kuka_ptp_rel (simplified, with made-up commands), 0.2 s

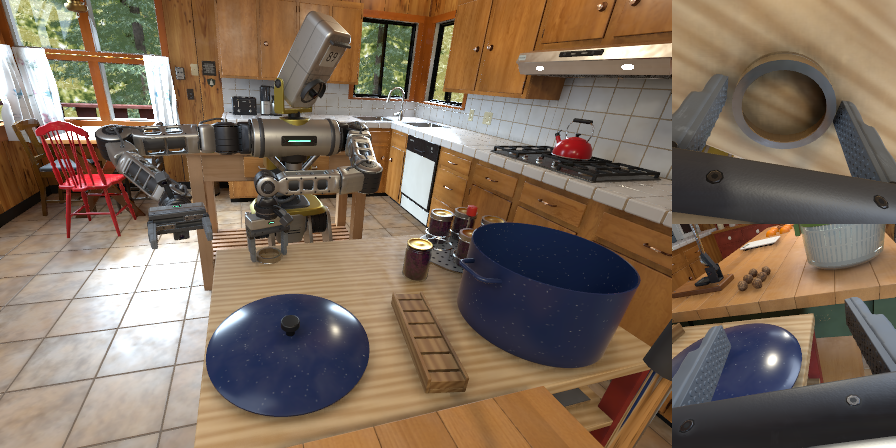R joints 96 86 -119 122 -38 -35 -58, 522 -342 179, 99 12 -4, 12 -99 0, 88. L joints 77 -11 -91 82 -103 90 105, 335 -145 14, 0 0 -100, 21 -98 0, 81. Torso joints 398. Base. Camera 1166 -273 482, -85 34 -41, 35 94 5

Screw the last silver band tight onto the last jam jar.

L: GRIP(57.5)
